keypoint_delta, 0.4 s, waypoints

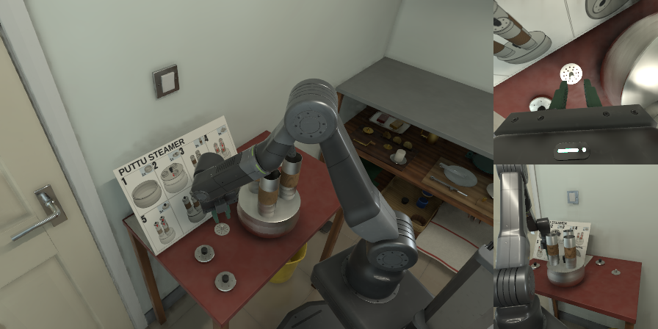R -45 848 682, 14 99 5, 92 -15 37, 28. Base. Camera 916, 3 67 74, 100 -4 0

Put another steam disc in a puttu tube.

R500546499498500499498500499 B500500500
